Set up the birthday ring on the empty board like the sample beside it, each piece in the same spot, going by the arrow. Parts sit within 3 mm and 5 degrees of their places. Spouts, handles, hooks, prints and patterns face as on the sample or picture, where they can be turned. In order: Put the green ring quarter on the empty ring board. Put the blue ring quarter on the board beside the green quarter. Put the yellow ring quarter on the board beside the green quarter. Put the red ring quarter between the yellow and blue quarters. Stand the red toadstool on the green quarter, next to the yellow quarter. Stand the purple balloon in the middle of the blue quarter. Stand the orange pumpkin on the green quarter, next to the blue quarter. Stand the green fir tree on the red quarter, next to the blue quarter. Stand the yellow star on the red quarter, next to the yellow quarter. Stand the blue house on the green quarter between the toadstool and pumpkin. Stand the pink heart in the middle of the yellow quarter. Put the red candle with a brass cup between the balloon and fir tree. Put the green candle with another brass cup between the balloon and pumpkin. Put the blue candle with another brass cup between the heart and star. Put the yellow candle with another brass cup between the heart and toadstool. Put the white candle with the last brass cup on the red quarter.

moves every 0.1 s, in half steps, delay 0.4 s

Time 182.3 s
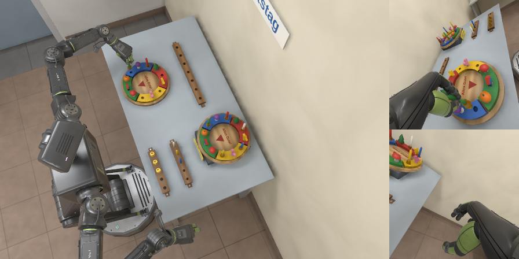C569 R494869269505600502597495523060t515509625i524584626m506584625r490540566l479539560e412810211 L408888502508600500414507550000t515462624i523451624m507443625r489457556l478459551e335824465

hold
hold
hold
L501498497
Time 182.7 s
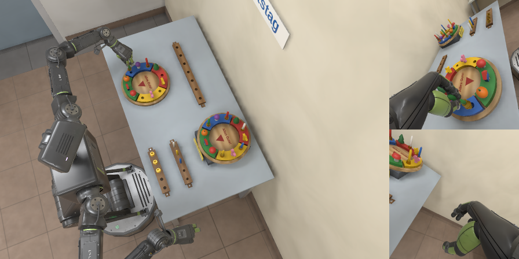C569 R494869269505600502597495523060t515509625i524584626m506584625r490540566l479539560e412810211 L407894503508600501414507550001t515462624i523451624m507443625r489457556l478459551e337826466

L502498496
hold
hold
hold
L502500499
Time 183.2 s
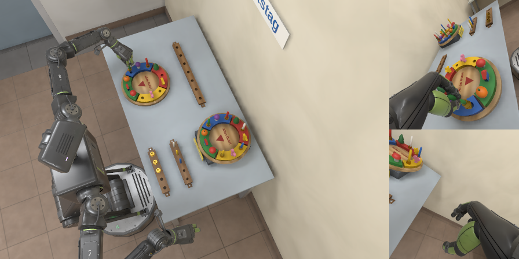C569 R494869269505600502597495523060t515509625i524584626m506584625r490540566l479539560e412810211 L407894503508600501414507550001t515462624i523451624m507443625r489457556l478459551e337826466

L502502499499500503500
L502506499
L502508499
L499510498
L499510498
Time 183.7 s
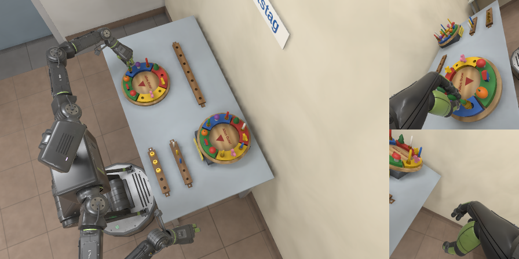C569 R494869269505600502597495523060t515509625i524584626m506584625r490540566l479539560e412810211 L408895503508600501414506550001t515462624i523451624m507443625r489457556l478459551e337826466

L500510500
L502508499
L501510497m499511495
L499512498t499490496i500499500
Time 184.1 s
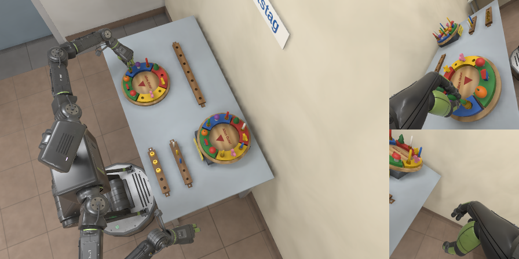C569 R495869269505600502597495523060t515509625i524584626m506584625r490540566l479539560e412810211 L408897503507600500414506550001t515462624i523451624m507443625r489457556l478459551e338827466

L498496501t499488496i499500500m499512494
L498496501
hold
hold
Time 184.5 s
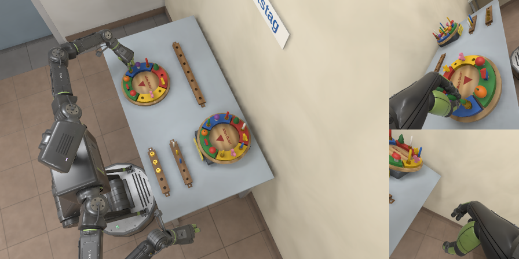C569 R494869269505600502597495523060t515509625i524584626m506584625r490540566l479539560e412810211 L408898503507600501414506550000t515462624i524450624m506443625r489457556l478459551e339827466

hold
hold
L499492498t498491497m499511495
L499484498
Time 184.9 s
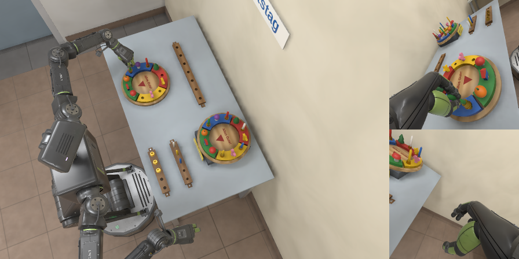C569 R494869269505600502597495523060t515509625i524584626m506584625r490540566l479539560e412810211 L408898503507600500414506550000t516462624i523450625m506443625r489457556l478459551e339827466

L500486500
Lm500512494
hold
Lt498492497i500499500m500510495
hold
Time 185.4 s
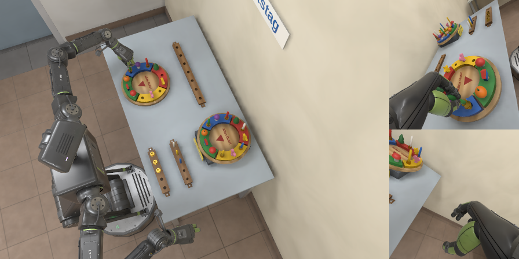C569 R494869269505600502597495523060t515509625i524584626m506584625r490540566l479539560e412810211 L408896503507600500414506550001t515462624i523450625m505443625r489457556l478459551e338827466

hold
L501500497501500502500
L502502499502500503500
L500504500
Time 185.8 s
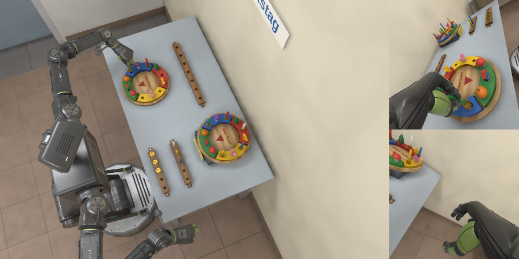C569 R494869269505600502597495523060t515509625i524584626m506584625r490540566l479539560e412810211 L408896503507600500414506550001t515462624i523450624m506443625r489457556l478459551e338827466

L500508500
L499510498
L501510497
L500498500
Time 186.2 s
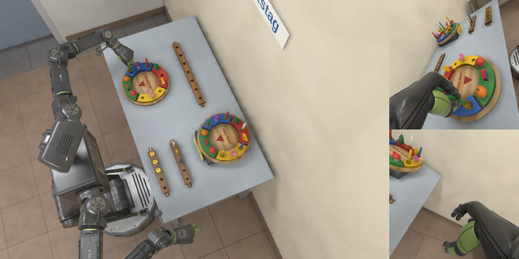C569 R494869269505600502597495523060t515509625i524584626m506584625r490540566l479539560e412810211 L408897503505600501414504550001t515462624i523449624m505443625r489457556l478459551e338827466

Lt498490497i500501500m500511495
L500498500
hold
hold
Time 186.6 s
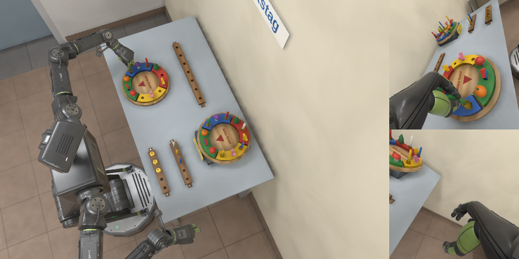C569 R494869269505600502597495523060t515509625i524584626m506584625r490540566l479539560e412810211 L408898503506600501414504550001t515462624i523449624m505443625r489457556l478459551e339827466

hold
Lt497491497
L500492500t497492497i500499500m500510495
L500488500
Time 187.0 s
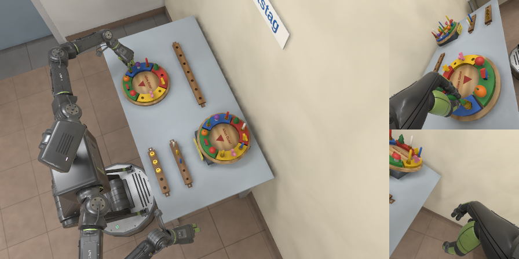C569 R494869269505600502597495523060t515509625i524584626m506584625r490540566l479539560e412810211 L408898503505600501414504550001t515462624i523450624m506443625r489457556l478459551e338827466

L500488500
L499494498
hold
hold
hold
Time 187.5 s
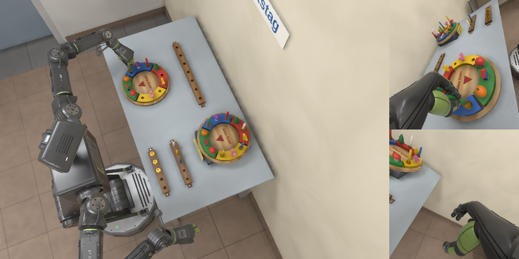C569 R494869269505600502597495523060t515509625i524584626m506584625r490540566l479539560e412810211 L408897503505600501414504550001t515463624i523450624m506443625r489457556l478459551e338827466

hold
hold
L500498500
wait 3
L499502498
L499504498497500499500t499491497
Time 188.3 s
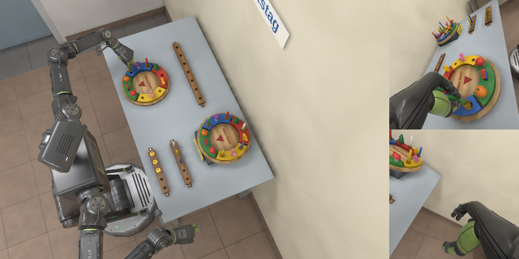C569 R494869269505600502597495523060t515509625i524584626m506584625r490540566l479539560e412810211 L408896503505600501414504550002t515463624i523449624m507443625r489457556l478459551e338827466

L500506500
L500508500
L499510498
L499498498
L500496500500500500500t499489497i500501500m499511495
hold
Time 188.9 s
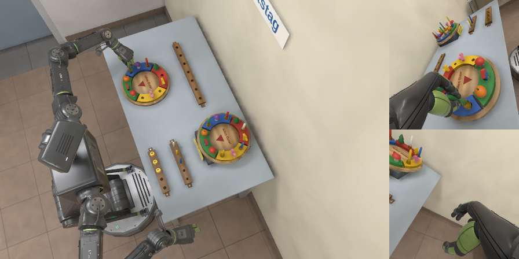C569 R494869269505600502597495523060t515509625i524584626m506584625r490540566l479539560e412810211 L408897503506600500414505550002t515463624i523449624m507443625r489457556l478459551e339827466

hold
Lt499489496
hold
Lt499490497
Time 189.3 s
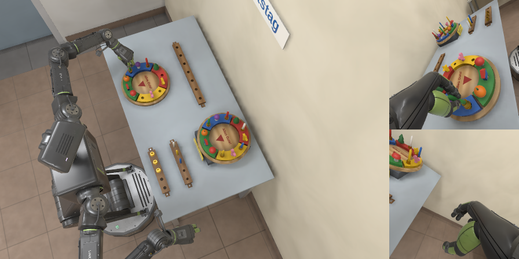C569 R494869269505600502597495523060t515509625i524584626m506584625r490540566l479539560e412810211 L408898503506600500414505550002t515463624i523449624m507443625r489457556l478459551e339828466

L499496498t499492497i500499500m499510495
L499490498
L499488498
Li500501500
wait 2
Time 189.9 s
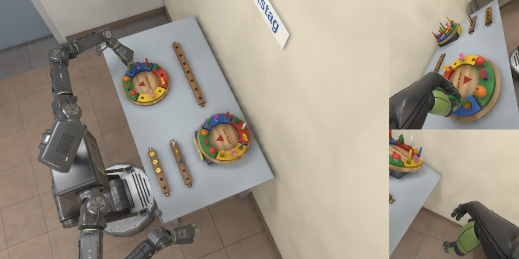C569 R494869269505600502597495523060t515509625i524584626m506584625r490540566l479539560e412810211 L408898503506600500414505550002t515463624i523449625m507443625r489457556l478459551e339827466

L502498499
hold
L500500500499500498500
L500504500498500497500
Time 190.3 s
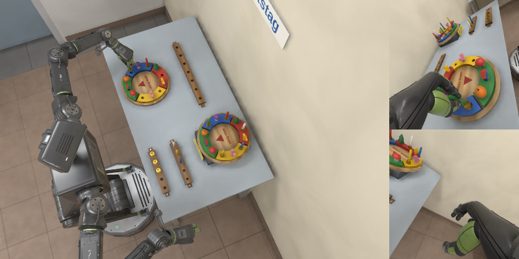C569 R494869269505600502597495523060t515509625i524584626m506584625r490540566l479539560e412810211 L408896503506600500414505550002t516463624i524449625m506443625r489457556l478459551e338827466

L499508498
L499508498
L499508498
L499512498
L500498500t499490497m499510495
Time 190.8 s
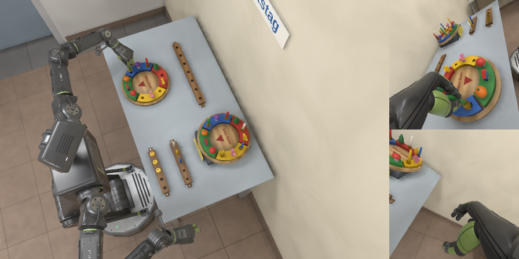C569 R494869269505600502597495523060t515509625i524584626m506584625r490540566l479539560e412810211 L408897503507600499414507550002t516463624i524449625m506444625r489457556l478459551e339827466

Lt499489496i499501499
hold
hold
Lt498490497
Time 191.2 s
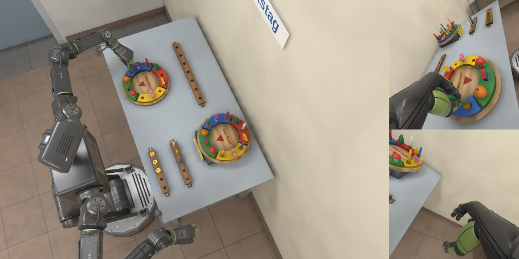C569 R494869269505600502597495523060t515509625i524584626m506584625r490540566l479539560e412810211 L408898503508600499414507550001t516463624i524449625m506444625r489457556l478459551e339828466

hold
L499496498t498492498i500501500m500509496
L499494498
L499492498499500498500
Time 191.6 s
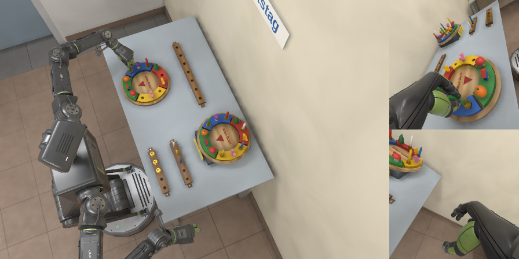C569 R494869270505600502597495523060t515509625i524584626m506584625r490540566l479539560e412810211 L408898503507600499414507550001t516463624i523449624m505444625r489457556l478459551e339828466

L494492501494500490500
L486494504490500480500
L484498505489500479500
L487498506491500482500
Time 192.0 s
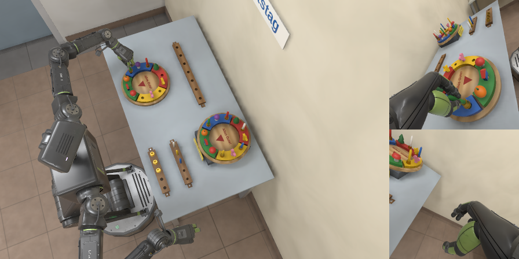C569 R494869269505600502597495523060t515509625i524584626m506584625r490540566l479539560e412810211 L408898503507600499414507550002t516463624i523449625m506444625r489457556l478459551e339828466

L493498504495500489500
hold
L501498497
hold
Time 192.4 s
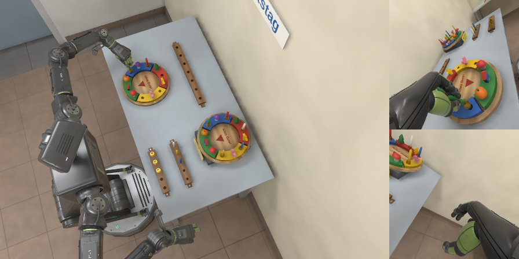C569 R494869269505600502597495523060t515509625i524584626m506584625r490540566l479539560e412810211 L406897504519598493415520549002t516463624i523449625m506444625r489457556l478459551e338828466

hold
hold
L497500499498500497500
L497504499495500496500
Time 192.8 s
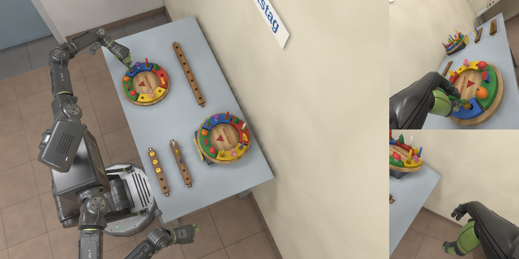C569 R494869269505600502597495523060t515509625i524584626m506584625r490540566l479539560e412810211 L405897504524597491417525549002t516463624i523449625m506444625r489457556l478459551e339828466

L497508499
L500508500
L499508498
L501510497
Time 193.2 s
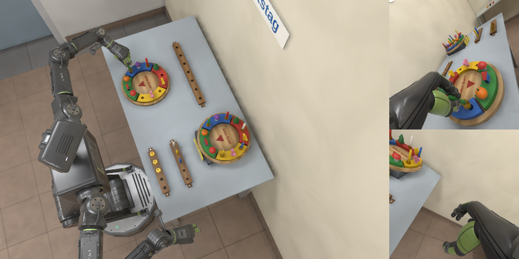C569 R494869269505600502597495523060t515509625i524584626m506584625r490540566l479539560e412810211 L405897504524596490417526549002t516463624i523449625m506444625r489457556l478459551e339829466

L502510499
L500508500
L499506498t497491497
L499506498
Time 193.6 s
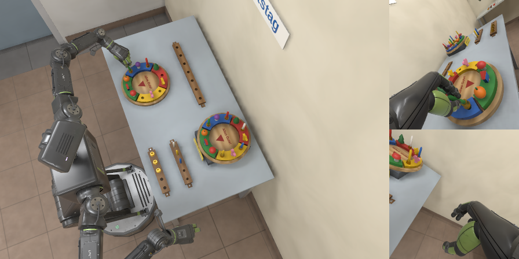C569 R494869269505600502597495523060t515509625i524584626m506584625r490540566l479539560e412810211 L405899504525596488417528548002t516463624i523449625m506444625r489457556l478459551e340830466

hold
L499498498
L502498499t498490496i499502499
hold
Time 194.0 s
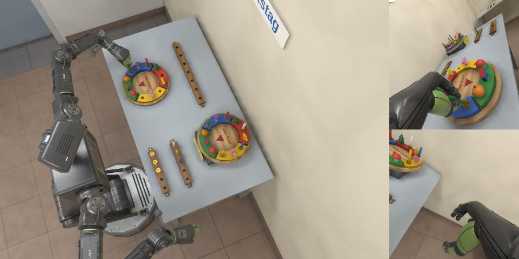C569 R494869269505600502597495523060t515509625i524584626m506584625r490540566l479539560e412810211 L405901504525596488417527548002t516463624i523449625m506444625r489457556l478459551e341831467

hold
hold
hold
Lt497491498i500501500
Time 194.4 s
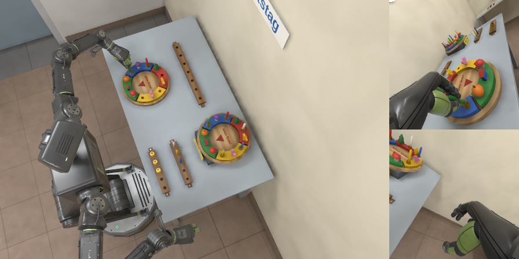C569 R494869269505600502597495523060t515509625i524584626m506584625r490540566l479539560e412810211 L405902504525596489417527548002t515463624i523449625m506444625r489457556l478459551e341831466

L503498498502500503500
L505498497505500509500
L506498494507500512500
L509498495507500515500
L509498495507500515500
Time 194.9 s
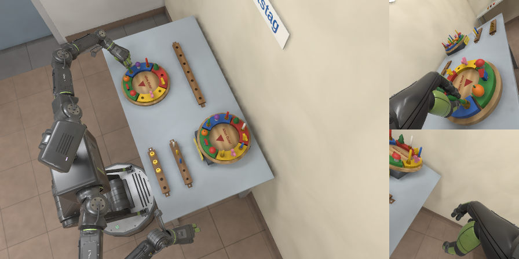C569 R494869269505600502597495523060t515509625i524584626m506584625r490540566l479539560e412810211 L405902504525596489417527548002t515463624i523449625m506444625r489457556l478459551e341831467

L509500495508500514500
L509500495508500514500t498489496
L508500497506500513500t498487495i500502499m500510495
L507500496506500513500
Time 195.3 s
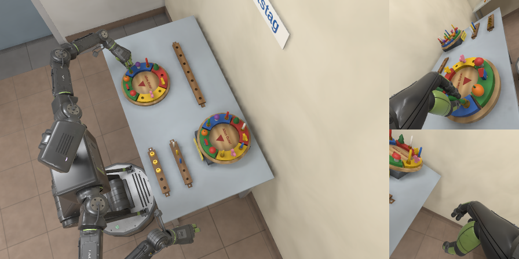C569 R494869269505600502597495523060t515509625i524584626m506584625r490540566l479539560e412810211 L406901504516599494415517549002t515464625i523449625m506444625r489457556l478459551e340830466

L509500495508500514500t498490497i500501500m500509496
L505500497506500510500t498489496
Lt498491497i499500500
Lt498489496
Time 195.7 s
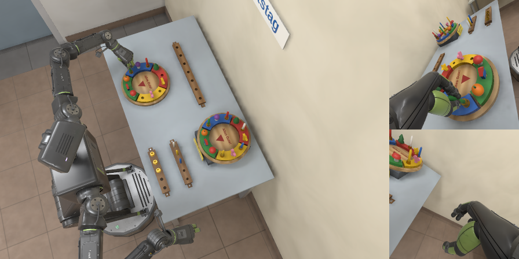C569 R494869269505600502597495523060t515509625i524584626m506584625r490540566l479539560e412810211 L407901503506600499414506550002t515463624i523450625m506444625r489457556l478459551e340829466

Lt499488496i499501499m499510495
Lt499490497i500501500m499509496
Lt499489496
Lt499487495i500502499m500510495
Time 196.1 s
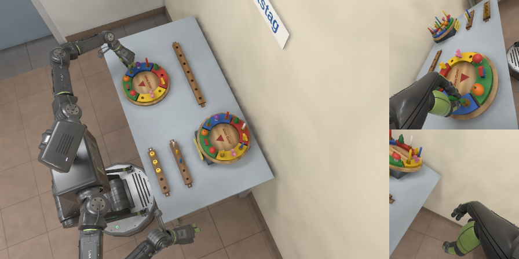C569 R495869269505600502597495523060t515509625i524584626m506584625r490540566l479539560e412810211 L408901503500600502413499550002t515464624i523450625m506444625r489457556l478459551e340828466

L501502497t499486495i499503499m500511495
L501506497t499489496i500501499m500509495
L499510498
L499512498t499488496m500510495
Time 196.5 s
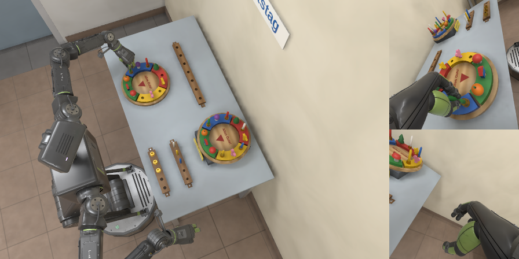C569 R494869269505600502597495523060t515509625i524584626m506584625r490540566l479539560e412810211 L408901503500600502413499550002t515463624i523449625m505444625r489457556l478459551e340828466

L499512498t499487495i499502499
L500510500m499511495
Lm499510495
hold
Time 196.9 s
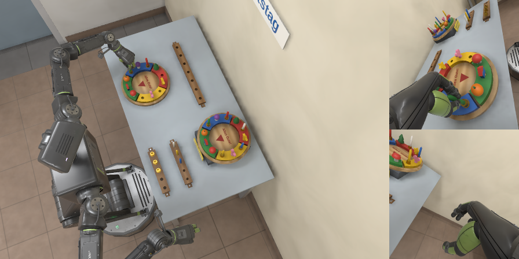C569 R494869269505600502597495523060t515509625i524584626m506584625r490540566l479539560e412810211 L408902502501600502413499550001t515463624i523450624m506444624r489457556l478459551e340829466

hold
L500500500
L500494500
L500490500t499488497i500501500m499510496
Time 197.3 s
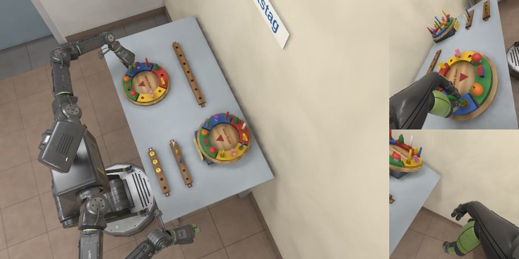C569 R494869269505600502597495523060t515509625i524584626m506584625r490540566l479539560e412810211 L408903502501600502413499550001t515463624i523450624m506444625r489457556l478459551e340829466

L500488500
L500490500
Lt499493498i500501500m499508496
hold
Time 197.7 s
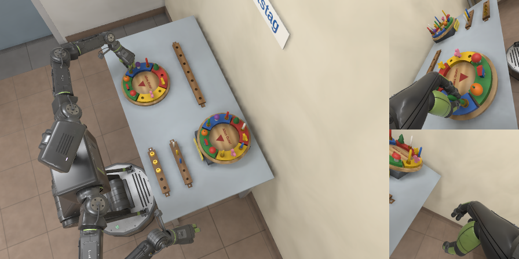C569 R494869269505600502597495523060t515509625i524584626m506584625r490540566l479539560e412810211 L408903502500600502413499550002t515463624i523450624m507443625r489457556l478459551e340829466

hold
Lm500508496
hold
L499500498
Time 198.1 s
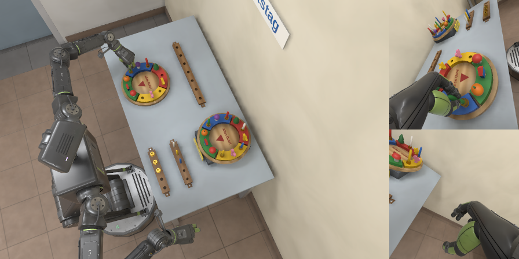C569 R494869269505600502597495523060t515509625i524584626m506584625r490540566l479539560e412810211 L408901502500600502413499550002t515463624i524449625m506443625r489457556l478459551e340828466

L499504498
L499506498
L500506500
hold
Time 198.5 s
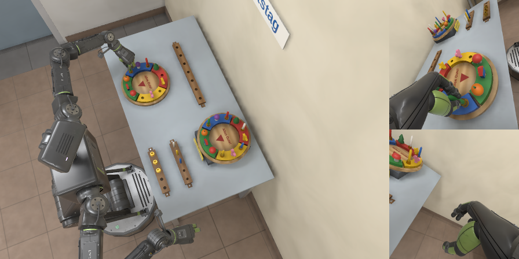C569 R494869269505600502597495523060t515509625i524584626m506584625r490540566l479539560e412810211 L408901502500600502413499550002t515463624i524449625m506443625r489457556l478459551e340828466

hold
L501500497
hold
L500500500
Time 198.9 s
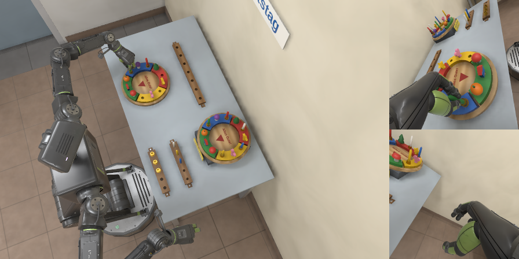C569 R494869269505600502597495523060t515509625i524584626m506584625r490540566l479539560e412810211 L408903503500600502413499550002t515463624i524449625m506444625r489457556l478459551e340829466

hold
Lt499496499m500504499
Lt499500500i500499500m500501500
L499496498t500502500i500498500m500498500
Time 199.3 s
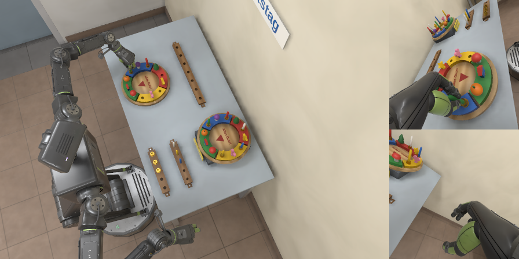C569 R494869269505600502597495523060t515509625i524584626m506584625r490540566l479539560e412810211 L408903502500600502413499550002t515463624i524449625m506444625r489457556l478459551e340829466

L499494498t500504500i500495500m500496500
L500488500t500510499i501491499m500490499r500501502l500501502
L502480499i500486500m500490500r501503503l500501504
L502472499t500505500i500489501m500495500r500502506l500501503
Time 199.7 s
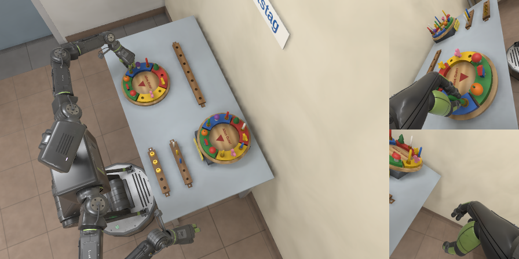C569 R494869269505600502597495523060t515509625i524584626m506584625r490540566l479539560e412810211 L408903502500600502413499550003t515464625i524449625m506443625r489457556l478459551e340829467

L499464498r500501504l501501505
L499454498r500500503l501501504
L499440498t500499500m501501500r500500502l501501504
L509426485r500500502
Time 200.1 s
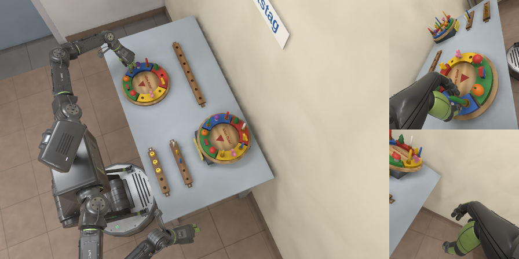C569 R494869269505600502597495523060t515509625i524584626m506584625r490540566l479539560e412810211 L408900502500600502414499550023t515473624i524438625m506433625r490459558l478460554e339828466

L524418459r500500502
L540428431499500498500r500500502
L553452406r500500502
L560474395
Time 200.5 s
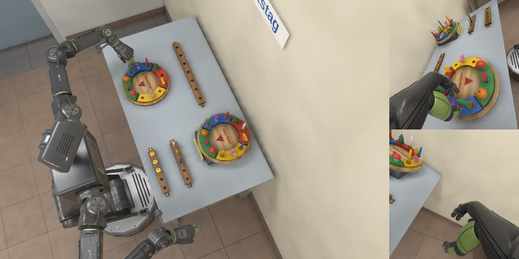C569 R494869269505600502597495523060t515509625i524584626m506584625r490540566l479539560e412810211 L408889502500600502413499550024t515473624i524434626m506434625r490460563l479461558e337825466

L562488391497502499500
L564496390
L564502390498502497500
L562504391
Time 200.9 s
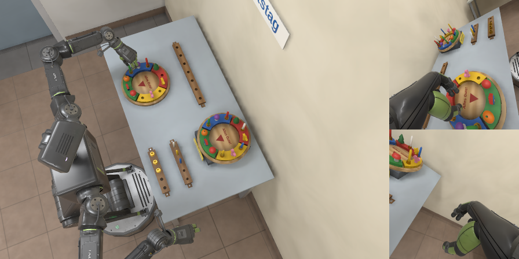C569 R494869269505600502597495523060t515509625i524584626m506584625r490540566l479539560e412810211 L417876485501600502414500550024t515473624i524434626m507434625r490460565l479461559e333821464

L562504391
L562504391497500499500
L562504391496500498500e569536513
L562504391e577534511
